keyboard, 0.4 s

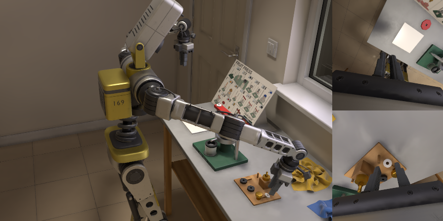R 425 1021 1186, -32 95 6, -16 0 -99, 34. L 88 752 1892, 0 100 0, 61 0 -79, 12. Base. Camera 1074, 0 48 88, 100 1 0

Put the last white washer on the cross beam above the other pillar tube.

R> a7 f26 w2 j4
